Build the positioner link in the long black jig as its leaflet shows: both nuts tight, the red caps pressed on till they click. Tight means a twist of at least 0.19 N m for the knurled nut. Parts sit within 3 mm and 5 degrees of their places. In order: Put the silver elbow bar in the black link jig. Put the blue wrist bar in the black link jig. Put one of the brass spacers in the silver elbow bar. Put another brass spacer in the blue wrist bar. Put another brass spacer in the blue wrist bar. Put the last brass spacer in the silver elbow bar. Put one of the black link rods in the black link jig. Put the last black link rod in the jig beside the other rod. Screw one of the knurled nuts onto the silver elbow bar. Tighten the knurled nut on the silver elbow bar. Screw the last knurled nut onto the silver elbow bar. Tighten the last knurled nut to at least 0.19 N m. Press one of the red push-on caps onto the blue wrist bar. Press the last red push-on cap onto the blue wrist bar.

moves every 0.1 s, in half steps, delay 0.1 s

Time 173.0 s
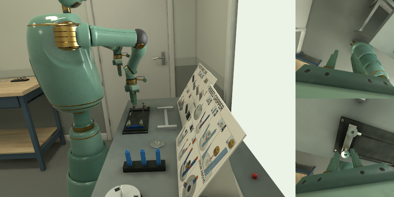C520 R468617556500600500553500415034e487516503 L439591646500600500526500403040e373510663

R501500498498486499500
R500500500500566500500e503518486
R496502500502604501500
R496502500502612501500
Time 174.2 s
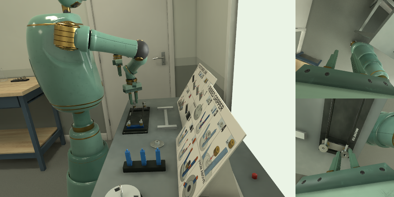C520 R468617556500600499408500462024e488529495 L439591646500600500526500403040e373509663

R499504504502612501500
R499504502502612501500
R499504502503612499500
R499504502503612499500
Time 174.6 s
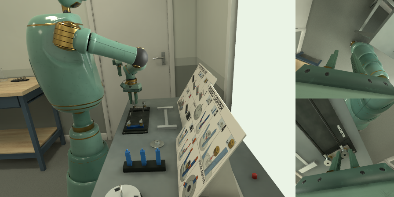C520 R468617556500600500410500543024e486537491 L439590646500600500526500403040e373510663

R500504500502612501500
R500504500502612501500e487530489
R500504500502612501500e491518495
R502504501500610500500e496506499
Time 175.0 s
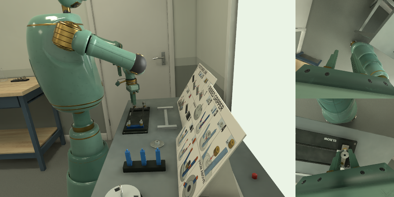C520 R468617556501600500471500596023e484543488 L439591646500600500526500403040e373510663

R502504501500610500500e499502502
R503504499500612500500e500502500
R501504498500612500500e499502497
R501504498500612500500e495510496
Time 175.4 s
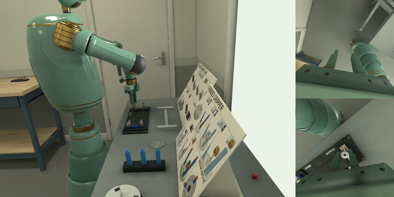C520 R468617556500600500551500586023e483544488 L439591646500600500526500403040e373510663

R501504496500612500500
R500506496500604500500
R500506496500566500500
R500506496500526500500
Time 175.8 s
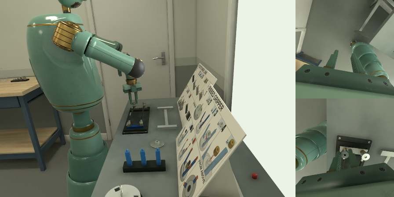C520 R468617556500600500596500527023e481548487 L439591646500600500526500403040e373510663

hold
hold
R500500500500500500500
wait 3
R499502497500456500515
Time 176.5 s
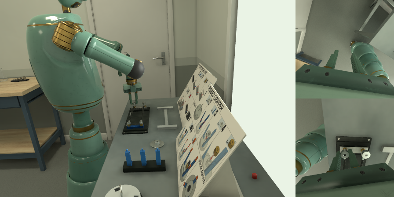C520 R468617556500600500597500522023e481549486 L439591646500600500526500403040e373510663

R499504497500410500510
R499504497500394500500
R500500500500394500500
R500498500500392500500
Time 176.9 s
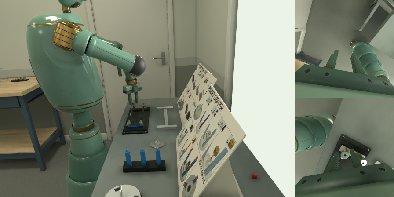C520 R468618556500600500572500569033e483544488 L439591646500600500526500403040e373510663

R502496501500392500500
R499496502500392500500
R499498502500392500500
R500498500500394500500
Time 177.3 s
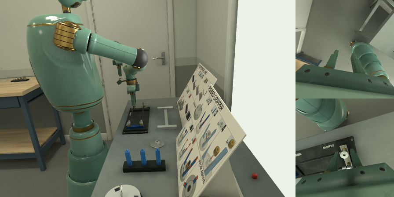C520 R468618556500600500498500600033e486537491 L439591646500600500526500403040e373510663

R500496500500394500500
R500496500500392500500
R500498500500392500500
R497498501500392500500
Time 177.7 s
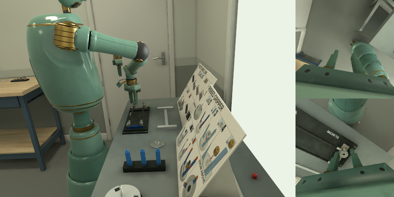C520 R468617556500600500425500566033e488530494 L439591646500600500526500403040e373510663

R500498500500394500500
R500500500500394500500
R500500500500392500500
R500498500500392500500
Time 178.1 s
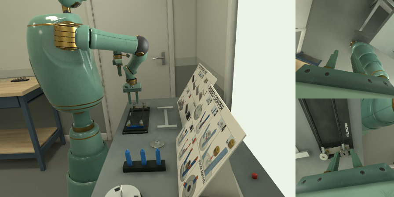C520 R468618556500600500400500490033e488523498 L439591646500600500526500403040e373510663

R500498500500392500500
R500498500500392500500
R500498500498392499500
R498500499498392499500e497494507
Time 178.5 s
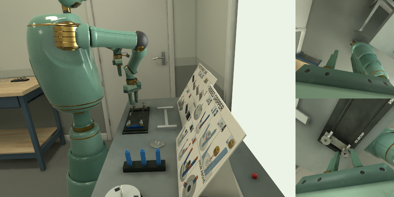C520 R468617556500600500440500420033e487518502 L439591646500600500526500403040e373510663

R498500499500392500500
R498500499500394500500e501502498
R500498500500394500500
R500500500500392500500e500500500
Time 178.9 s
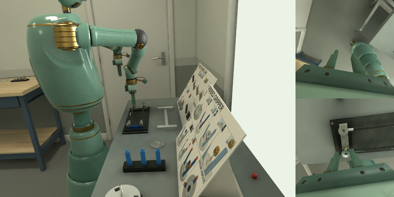C520 R468617556500600500518500402033e487517503 L439591646500600500526500403040e373510663

R500500500500406500466e501504498
R499500497500484500500
R498498499500566500500
R497500501500604500500
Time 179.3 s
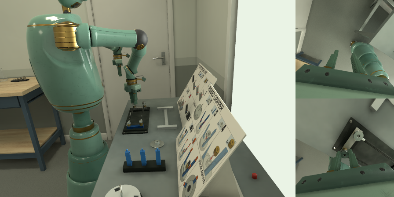C520 R469618556500600500565500424022e487517503 L439591646500600500526500403040e373510663

R497500501500612500500
R497500501501612503500e503534475
R497500501501612503500
R497500501502612501500
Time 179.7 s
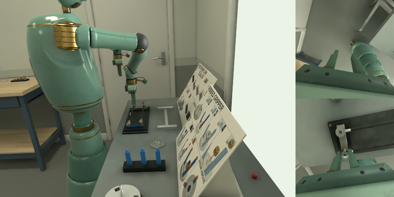C520 R469618556500600499491499400022e488522499 L439591646500600500526500403040e373510663

R497500503502612501500
R497500503504612501500
R497500503504612501500
R497500503502612501500
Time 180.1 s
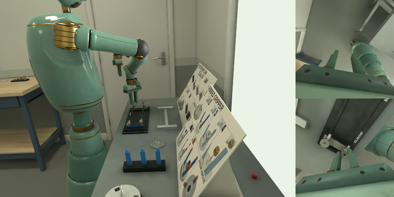C520 R468617556500600499420500440022e488528495 L439591646500600500526500403040e373509663

R497502501502610501500
R499502502502610501500
R499502502502612501500
R499502502502612501500
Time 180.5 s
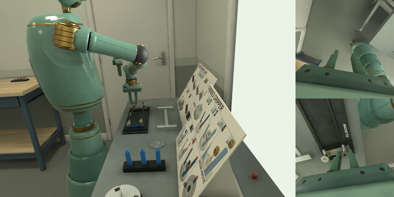C520 R468617556501600500402501518022e487535492 L439591646500600500526500403040e373509663

R499502502502612501500e486544480
R500502500502612501500
R500502500502612501500e490526488
R500502500502612501500e496510494
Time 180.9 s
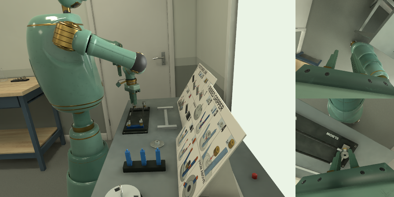C520 R468617556501600500448501585022e484543488 L439591646500600500526500403040e373510663

R500502500502610501500e500500500
R500502500501610503500e500500500
R500502500499610502500e498504499
R500502500500610500500e498504499
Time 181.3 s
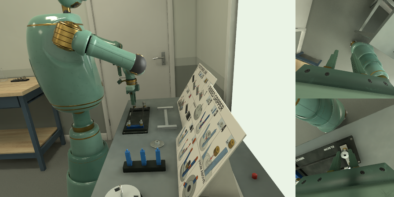C520 R468617556501600500529500596022e484544488 L439591646500600500526500403040e373510663

R501502498500610500500
R501502498500610500500
R499502497500602500500
R499502497500562500500
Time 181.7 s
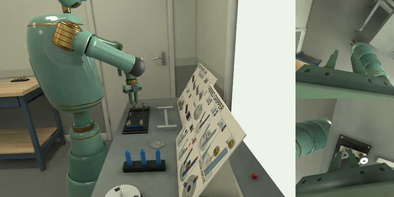C520 R468617556500600500590500543022e482547487 L439591646500600500526500403040e373510663

R499502497500522500500
hold
hold
R498502499500454500515
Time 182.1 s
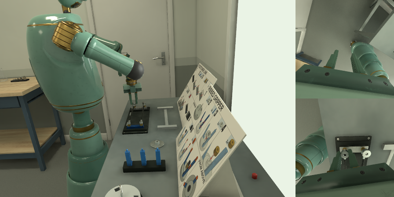C520 R468617556500600500599500516022e480550486 L439591646500600500526500403040e373510663

R498502499500406500512
R500502500500390500500
R502498501500392500500
R500498500500392500500
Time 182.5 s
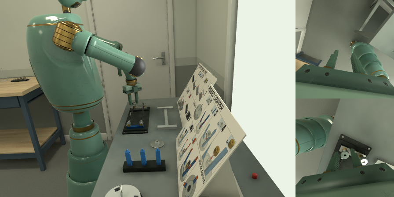C520 R468618556501600500575500566034e483545488 L439591646500600500526500403040e373510663

R498496499500392500500
R500496500500392500500
R500498500500392500500
R500498500499392502500
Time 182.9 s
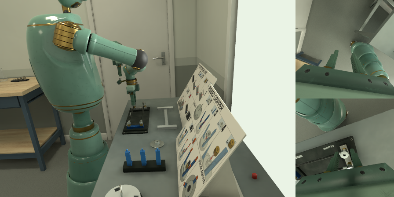C520 R468618556501600500502500600034e486538490 L439591646500600500526500403040e373510663

R499496502499392502500
R499498502500392500500
R500498500500392500500
R498498499500390500500
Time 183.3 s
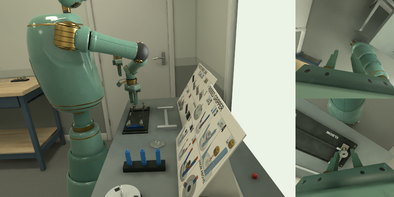C520 R468618556500600500428500569034e487530494 L439591646500600500526500403040e373510663

R498498499500390500500
R500498500500392500500
R500498500500392500500
R500500500500392500500
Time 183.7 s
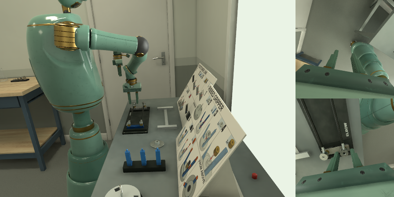C520 R468617556500600500400500493034e488524498 L439591646500600500526500403040e373510663

R500500500500392500500
R500498500500392500500
R498498499500392500500
R498500499500392500500e497490507
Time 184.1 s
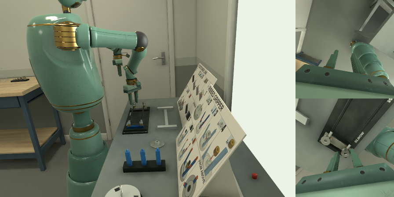C520 R468617556500600500438500421034e487518502 L439591646500600500526500403040e373510663

R500498500500392500500
R500498500500392500500e500500500
R501500498498390499500
R499500497498390499500e501506498
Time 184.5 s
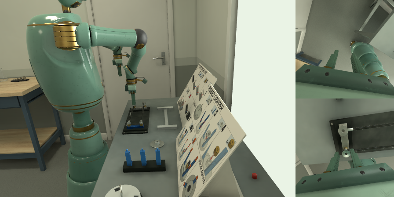C520 R468617556500600500516500401034e487517503 L439591646500600500526500403040e373510663

R500498500500406500466
R500500500500484500500
R497500501500566500500
R497500501502604501500
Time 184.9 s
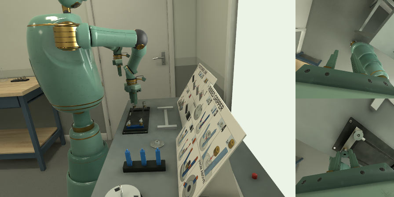C520 R469617556500600499565500424024e487517503 L439591646500600500526500403040e373510663

R497500501502612501500
R497500501502612501500e504532478
R497500501502610501500
R497500501502610501500
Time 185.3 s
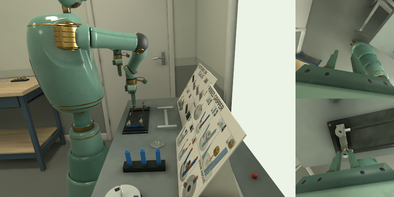C520 R468617556500600499490499401024e488522500 L439591646500600500526500403040e373510663

R499500502502612501500
R499502502502612501500
R499502502502612501500
R499502502502610501500
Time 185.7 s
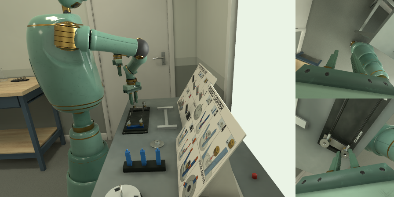C520 R468617556500600499419500441024e488528496 L439591646500600500526500403040e373510663

R499502502502610501500
R499502502502612501500
R500502500502612501500
R500502500502610501500e487542478
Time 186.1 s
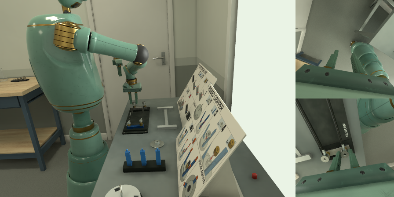C520 R468617556500600500402500520024e487534492 L439591646500600500526500403040e373510663

R500502500502610501500
R498502499502610501500
R498502499502610501500e491524490
R500502500500610500500e496510499
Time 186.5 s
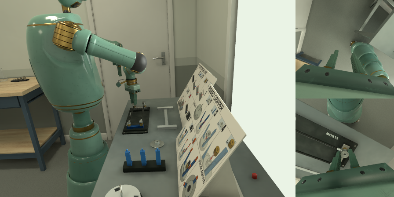C520 R468617556501600500449500586024e484543488 L439591646500600500526500403040e373510663

R500502500499610502500e498506499
R500502500502610501500e496506499
R500502500500610500500e498502499
R500502500500610500500e501498503
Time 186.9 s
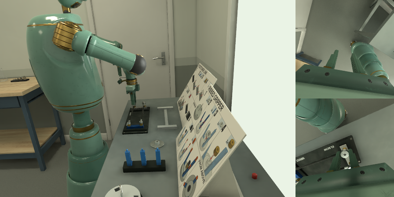C520 R468617556501600500530500595024e483544488 L439591646500600500526500403040e373510663

R500502500500608500500
R500504500500608500500
R498504499500602500500
R498504499502564501500
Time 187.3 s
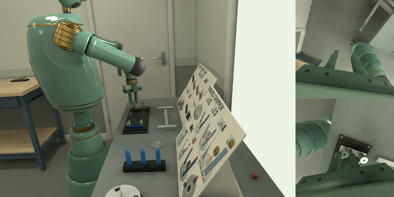C520 R468617556501600499591500542024e482547487 L439591646500600500526500403040e373510663

hold
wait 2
R500500500500500500500
hold
hold
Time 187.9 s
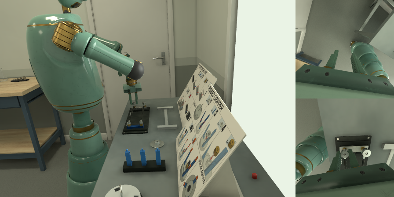C520 R468617556501600500599499515024e480550486 L439591646500600500526500403040e373510663

hold
R500502500500454500514
R500502500499408502510
R500500500499394502500
R500498500500394500500
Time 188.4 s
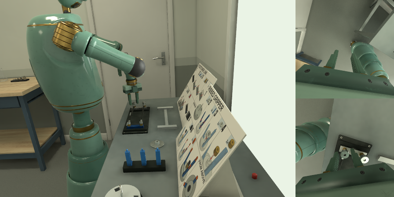C520 R468618556500600500583500556034e482547487 L439591646500600500526500403040e373510663

R498498499500394500500
R498498499500394500500
R500498500500394500500
R500496500500394500500
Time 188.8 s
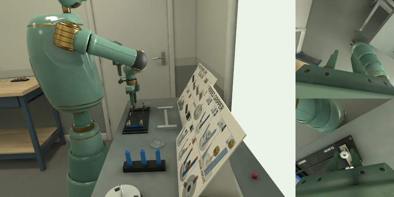C520 R468618556500600500516500599034e485540490 L439591646500600500526500403040e373510663

R500496500500394500500
R499498502500394500500
R499498502500394500500
R500498500500396500500
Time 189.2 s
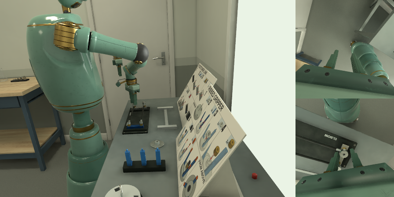C520 R468618556500600500439500580034e487532493 L439591646500600500526500403040e373510663

R500498500500396500500
R500498500500394500500
R498498499500394500500
R498498499500394500500
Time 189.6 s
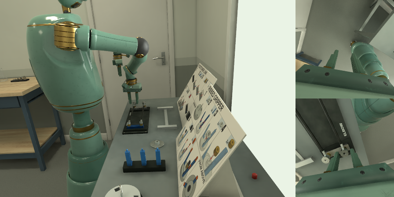C520 R468617556500600500401500511034e488526497 L439591646500600500526500403040e373510663

R500500500500394500500
R500500500500394500500
R500498500498396499500
R498498499498394499500
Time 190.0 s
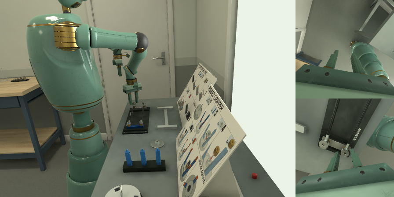C520 R468618556500600500424500436034e488520501 L439591646500600500526500403040e373510663

R498498499500394500500
R501498498500394500500e500496500
R500500500500394500500
R500500500500394500500e500502500
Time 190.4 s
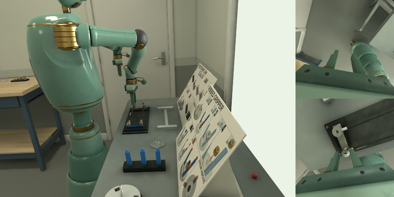C520 R468617556500600500494500400034e487517503 L439591646500600500526500403040e373510663

R500500500498394499500
R499500497498410499466e501508496
R498498499500484500500
R497500501502564501500
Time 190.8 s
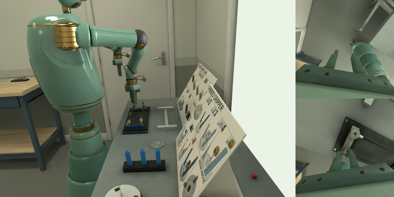C520 R469617556500600500558500418022e487517503 L439591646500600500526500403040e373510663

R497500501500600500500
R497500501501608503500e504530478
R497500501501608503500
R497500501502608501500
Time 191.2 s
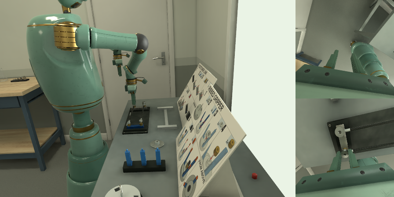C520 R469617556500600499489499401022e488522500 L439591646500600500526500403040e373510663

R497502501502608501500
R497502501504608501500
R497502501504608501500
R497502501502608501500
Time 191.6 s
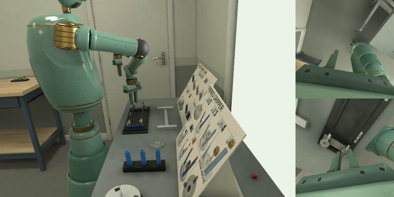C520 R468617556500600500420500440022e488527496 L439591646500600500526500403040e373510663

R499502502502608501500
R499502502502608501500e493540480
R499502502502608501500
R499502502501608503500
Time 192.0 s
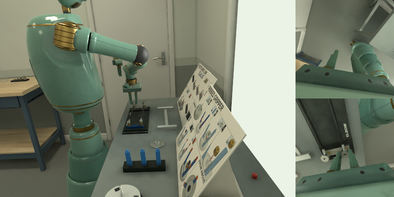C520 R468617556501600500401501516022e487534492 L439591646500600500526500403040e373510663

R499502502501608503500
R500502500502608501500
R500502500502608501500
R500502500502608501500e490522492
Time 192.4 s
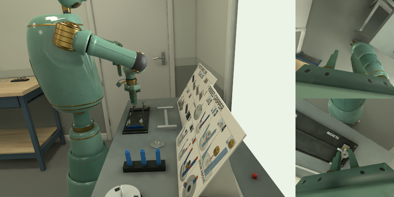C520 R468617556501600500444500583022e485541489 L439591646500600500526500403040e373510663

R500502500502606501500e496508499
R500502500499606502500e497502501
R500502500499608502500e497504501
R500502500500608500500e499502502
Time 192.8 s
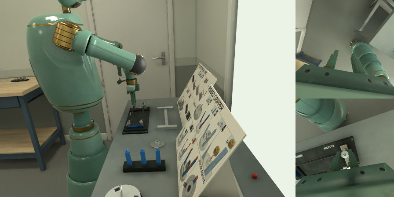C520 R468617556500600500522500598022e484544488 L439591646500600500526500403040e373510663

R500502500500606500500e500500500
R500500500500482500500e500500500
hold
hold
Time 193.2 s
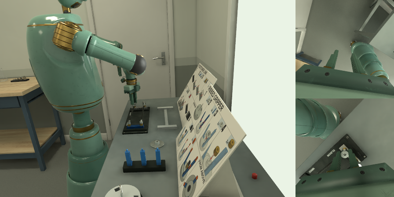C520 R468617556500600500545500589022e484544488 L439591646500600500526500403040e373510663

hold
hold
R500500500500510500500
R500500500500520500500e500498500
R500500500500524500500e503492503
